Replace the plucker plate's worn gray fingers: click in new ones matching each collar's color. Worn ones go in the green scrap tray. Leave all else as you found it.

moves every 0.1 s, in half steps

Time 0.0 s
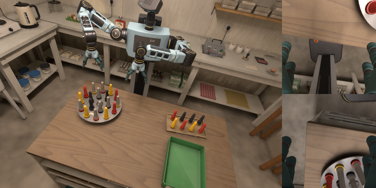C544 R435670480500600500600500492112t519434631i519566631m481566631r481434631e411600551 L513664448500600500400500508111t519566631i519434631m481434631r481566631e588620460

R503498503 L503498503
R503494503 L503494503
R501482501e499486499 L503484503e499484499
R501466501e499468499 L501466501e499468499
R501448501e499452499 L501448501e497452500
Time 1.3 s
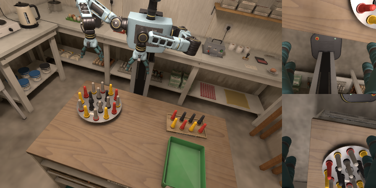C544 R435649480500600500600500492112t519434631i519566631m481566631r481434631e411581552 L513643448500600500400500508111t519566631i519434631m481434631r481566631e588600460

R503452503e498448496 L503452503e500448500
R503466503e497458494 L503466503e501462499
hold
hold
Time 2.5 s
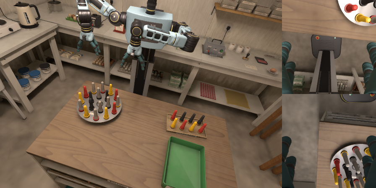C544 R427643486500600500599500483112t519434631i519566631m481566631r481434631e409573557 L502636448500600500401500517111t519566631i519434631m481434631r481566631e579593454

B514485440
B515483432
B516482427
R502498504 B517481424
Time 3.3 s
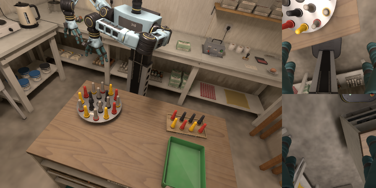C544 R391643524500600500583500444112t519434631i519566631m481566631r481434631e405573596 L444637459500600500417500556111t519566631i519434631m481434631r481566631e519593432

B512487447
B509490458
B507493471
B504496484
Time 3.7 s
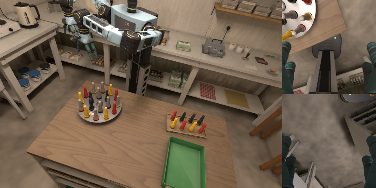C544 R385643537500600500576500435112t519434631i519566631m481566631r481434631e408573609 L431636466500600500424500565111t519566631i519434631m481434631r481566631e499593431

hold
hold
hold
hold
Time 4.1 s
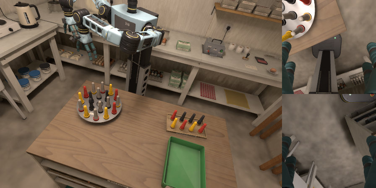C544 R385643537500600500576500435112t519434631i519566631m481566631r481434631e408573609 L431636466500600500424500565111t519566631i519434631m481434631r481566631e498593431

hold
hold
hold
hold
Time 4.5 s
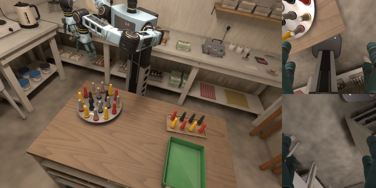C544 R385643537500600500576500435112t519434631i519566631m481566631r481434631e408573609 L430637466500600500424500565111t519566631i519434631m481434631r481566631e498593431

hold
L507506496500496500500t500488500i500512500m500512500r500488500
L510512493500492500500
L512520487500488500500t500489500i500511500m500511500r500489500
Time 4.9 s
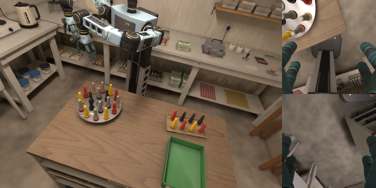C544 R385643537500600500576500435112t519434631i519566631m481566631r481434631e408573609 L431638465500600500422500563095t519555631i519444632m481444632r481556631e498593431

L514522485500484500500t500489499i500510499m500510499r500489499
L514524483500480500500t500489500i500511500m500511500r500489500
L514526483500478500500t500489500i500511500m500511500r500489500
L514526483500478500500t500488500i500512500m500512500r500488500
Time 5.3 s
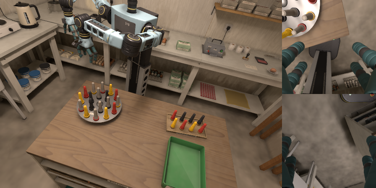C544 R385643537500600500576500435112t519434631i519566631m481566631r481434631e408573609 L432641463500600500417500555072t519543631i519455631m481455631r481545631e500595429

L514526483500476500500t500488500i500511500m500511500r500489500
L512524484500476500500t500488500i500511500m500511500r500489500
L514524485499476501500t500488500i500512500m500512500r500488500
L512524487499476501500t500490500i500512500m500512500r500488500
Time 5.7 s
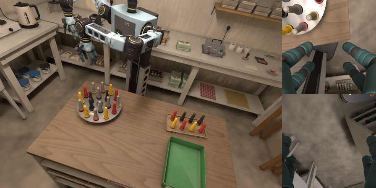C544 R385643537500600500576500435112t519434631i519566631m481566631r481434631e408573609 L434646460500600500409500542040t519526631i519470631m481470631r481530631e503597427

L512524487500476500500t500495500i500511500m500511500r500490500
L511522485500476500500t500497500i500506500m500506500r500494500
L511522485500476500500t500496499i500505499m500505499r500495499
L511522485500476500500t500490497i500512496m500512496r500487496
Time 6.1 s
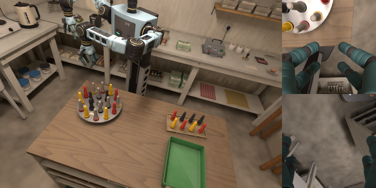C544 R385643537500600500576500435112t519434631i519566631m481566631r481434631e408573609 L435650457500600500404500529026t519520631i519478631m481478631r481522631e505599426

L511524485500476500500t500500501i500501500m500501500r500499500
L511524485500474500500t500503501
L511524485500474500500
L511524485500476500500
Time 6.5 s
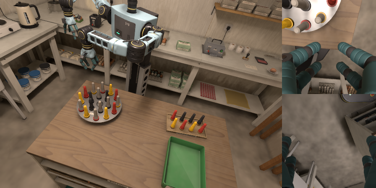C544 R385643537500600500576500435112t519434631i519566631m481566631r481434631e408573609 L437654455500600500401500515025t519521631i519479631m481479631r481521631e507601425

L511526485499476501500
L511528483499476501500
L511530483500476500500
L514530483500476500500
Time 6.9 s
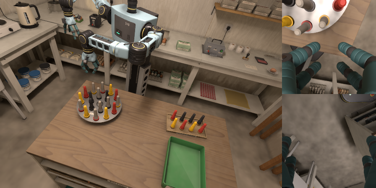C544 R385643537500600500576500435112t519434631i519566631m481566631r481434631e408573609 L438659452500600500400500501026t519521631i519479631m481479631r481521631e509603424

L512532481500476500500
L514532483500478500500
L514534483500482500500
L512532484500484500500
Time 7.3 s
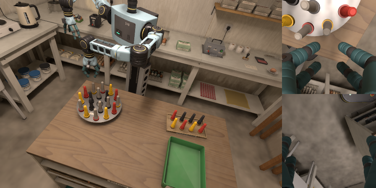C544 R385643537500600500576500435112t519434631i519566631m481566631r481434631e408573609 L440665449500600500401500489026t519521631i519479631m481479631r481521631e511605423

L511530485499488501500
L510526490499490501500
L510520493
L507512496
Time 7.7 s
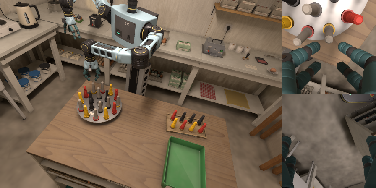C544 R385643537500600500576500435112t519434631i519566631m481566631r481434631e408573609 L441669447500600500401500483026t519521631i519479631m481479631r481521631e513607422

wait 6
L504498501
hold
hold
hold
L503516500
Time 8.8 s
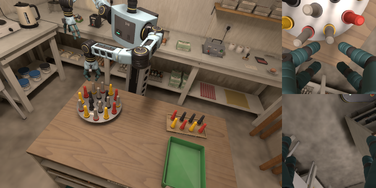C544 R385643537500600500576500435112t519434631i519566631m481566631r481434631e408573609 L441669447500600499401500483026t519521631i519479631m481479631r481521631e513607422

L501534501503500500500
L501550501
L501552501
L501542501
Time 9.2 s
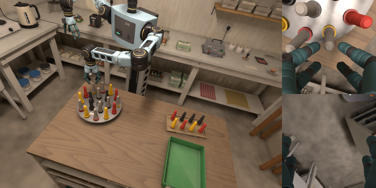C544 R385643537500600500576500435112t519434631i519566631m481566631r481434631e408573609 L441676447500600501401500483026t519521631i519479631m481479631r481521631e513611422

L503528500
L503514500
hold
hold
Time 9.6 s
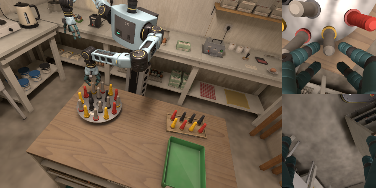C544 R385643537500600500576500435112t519434631i519566631m481566631r481434631e408573609 L441680447500600501401500483026t519521631i519479631m481479631r481521631e512612423

hold
Lt500494500i500506500m500506500r500494500
Lt500496499i500504499m500504499r500496499
Lt500489496i500518494m500518494r500482494
L501498501t500495500i500505500m500505500r500495500
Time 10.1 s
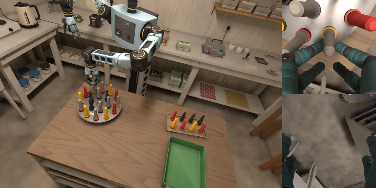C544 R385643537500600500576500435112t519434631i519566631m481566631r481434631e408573609 L441680447500600501401500483014t519516630i519485630m481486630r481514630e512612423

Lt500503501i500498501m500502501r500498501
Lt500502501i500500501m500498502r500502502
Lt500490496i500518493m500514494r500486494
Lt500479490i500532482m500528483r500472483
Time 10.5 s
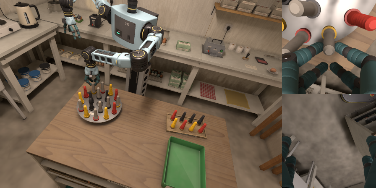C544 R385643537500600500576500435112t519434631i519566631m481566631r481434631e408573609 L441680447500600501401500483013t519515630i519485631m481491630r481509629e512612423

Lt500475486i500538474m500533476r500467476
Lt500477487m500528479r500472479
Lt500476487i500538474m500529479r500471479
Lt500478489i500536477m500527482r500474482
Lt500484493i500528484m500519488r500481488
Lt500490497i500520491m500511495r500489495
hold
Lt500487495i500523489m500515492r500485492
Lt500485493i500526487m500517490r500483490
hold
Lt500483492i500529483m500521487r500479487
L503494500t500479489i500535478m500526482r500474482
L503488500t500478488i500537475m500527480r500473480
L503474500
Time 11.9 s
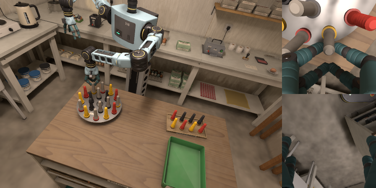C544 R385643537500600500576500435112t519434631i519566631m481566631r481434631e408573609 L441680447500600501401500483010t518513630i519486631m481495628r481505628e512612423

L503454500t500475486i500540471m500531476r500469476
L510432495t500480490i500534478m500525483r500475483
L521406487t500485494i500527486m500518490r500482490
L539390473500496500500t500486494i500526486m500517490r500483490
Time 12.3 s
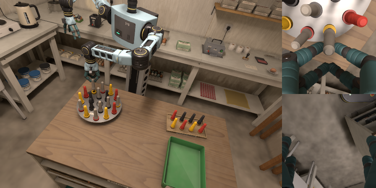C544 R385643537500600500576500435112t519434631i519566631m481566631r481434631e408573609 L441670446500600501401500483010t518513630i519486631m481495628r481505628e514608422

L558388458500492500500t500482491i500531482m500522486r500478486
L572408447503482500500t500479489i500535478m500526482r500474482
L580438441507470501500t501476487i500539473m500530478r500470478
L581466436510460501500t501473484i500542468m500533473r500467473
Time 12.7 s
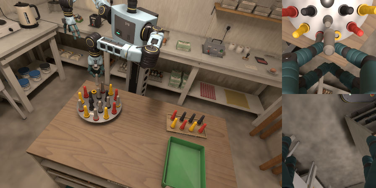C544 R385643537500600500576500435112t519434631i519566631m481566631r481434631e408573609 L451654439499600502403499475010t518513630i519486631m481495628r481505628e526602418

L577484438511454502500t500471481i500545463m500536468r500464468e590496494
L571492441511452502500t500470480i500546460m500537466r500463466e589500498
L566494447510452504500e582502503
L562494448509452505500t500475485i500542468m500532473r500468474e578502507
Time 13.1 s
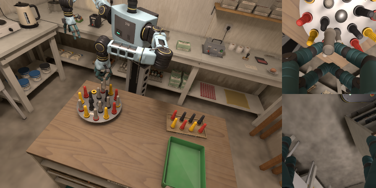C544 R385643537500600500576500435112t519434631i519566631m481566631r481434631e408573609 L463652429495600508413500450009t519512629i519486631m481495628r481504628e542602418

L559496451509452505500t500480490i500536476m500526481r500474481
L558496453509452505500t500485494i500529484m500519488r500481488
L556496454507452507500t500486494i500527485m500518489r500483489
L554496454507452507500
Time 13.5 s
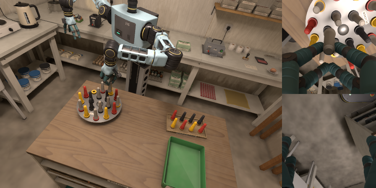C544 R385643537500600500576500435112t519434631i519566631m481566631r481434631e408573609 L472651420489599511430500428011t519513630i519486631m481495628r481505628e554602420

L552498456506452508500
L551498457506452508500
L552498459504452507500
L549498459503452508500
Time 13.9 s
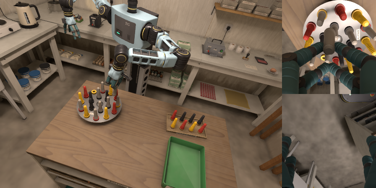C544 R385643537500600500576500435112t519434631i519566631m481566631r481434631e408573609 L479651414482598510450500414011t519513630i519486631m481495628r481505628e565603423

L551498460503452508500
L551502460503454508500
L551504460502454510500
L550506461502452510500
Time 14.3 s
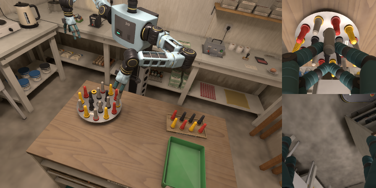C544 R385643537500600500576500435112t519434631i519566631m481566631r481434631e407573609 L488651406474596506478500402011t519513630i519486631m481495628r481505628e574604428

L550508461500452511500
L550510461500452511500
L550510461499452510500
L551510463499452510500
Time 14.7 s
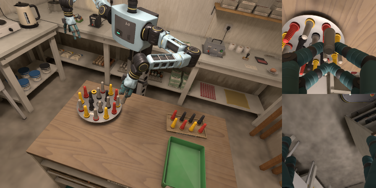C544 R385643537500600500576500435112t519434631i519566631m481566631r481434631e407573609 L496653399467595499506500400011t519513630i519486631m481495628r481505628e582604434

L550510464499452510500
L551512466496452510500
L551512466496452510500
L553512464495452509500
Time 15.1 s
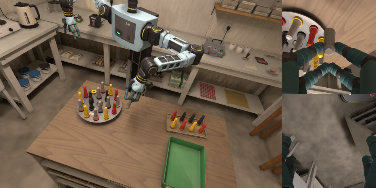C544 R385643537500600500576500435112t519434631i519566631m481566631r481434631e407573609 L503654393464593489529500404011t519513630i519486631m481495628r481505628e588603440

L553512464495452509500e529502533
L553512464493452510500e528502532
L553510464493452510500e525504532
L554512466492452509500e522502529
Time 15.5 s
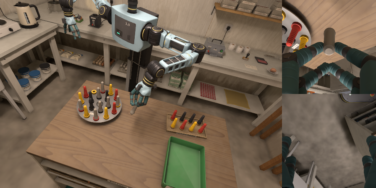C544 R385643537500600500576500435112t519434631i519566631m481566631r481434631e407573609 L512657385464590475557500418011t519513630i519486631m481495628r481505628e593604446

L554512466493452507500
L554512466492452506500
L554514466492452506500
L557514465489452506500
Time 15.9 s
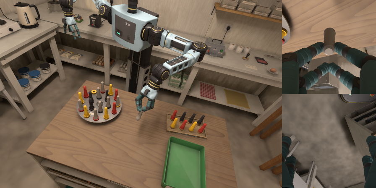C544 R385643537500600500576500435112t519434631i519566631m481566631r481434631e407573609 L520659380468588464575500434011t519513630i519486631m481495628r481505628e596604450

L557514465489452506500
L557516465490452505500t499482492i501532481m500523486r500477486
L558516464490452505500t499485494i501527485m500518489r500482490
L560516463489452503500t500482492i501532481m500522486r500478486
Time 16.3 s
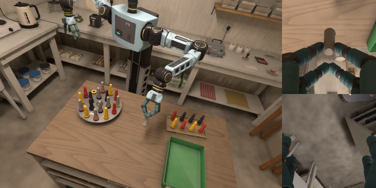C544 R385643537500600500576500435112t519434631i519566631m481566631r481434631e407573609 L531662372478584450592500460011t518513630i519486631m481495628r481505628e597603452

L562516462489452503500t500484493i501529484m500520488r500480488
L564518461487452502500t500480491i501533479m500524484r500476484
L565520459489452500500t500477488i501537474m500528479r500472479
L569520458489452500500t500474486i501541470m500532475r500468475
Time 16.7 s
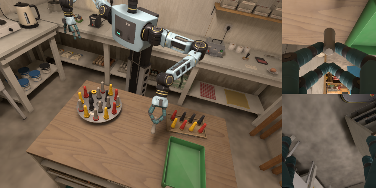C544 R385643537500600500576500435112t519434631i519566631m481566631r481434631e407573609 L541665365492580441599500487010t518513630i519487631m481495628r481505628e597603452

L573522454489452500500t500472483i501543465m500535471r500465471
L579524451489452500500t500469480i501546460m500537466r500463466
L587528445489452498500
L593536439490460496500i500546459m500537465
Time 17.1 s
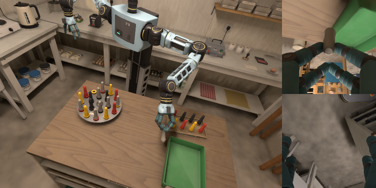C544 R385643537500600500576500435112t519434631i519566631m481566631r481434631e407573609 L554669356509576436599500514009t518513629i519487631m481495628r481505628e595604449

L600550434494474497500i500546458r500463465
L594562437
L583576446t500469480m500538464
L561576461t500483492i500529483m500523485r500478485
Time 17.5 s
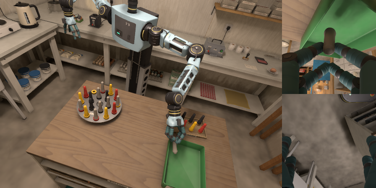C544 R385643537500600500576500435112t519434631i519566631m481566631r481434631e407573609 L570679345517575436597500525009t518513629i519487631m481495628r481505628e591605443

L537568477t501500500i500501500m500499500r500499500
L518548489t500502500i500498500m500498500r500502500
L507526498t500504500i500496500m500496500r500504500
Lt500507500i500494499m500491500r500510500
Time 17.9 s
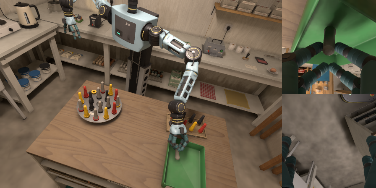C544 R385643537500600500576500435112t519434631i519566631m481566631r481434631e407573609 L575689342517575436597500525015t519516630i519484631m481492629r481507628e587607439

L500502503t500507501i500494500m500489502r500511502
Lt500503501i500496500m500490502r500510502
Lt500501501m500493502r500507502
hold
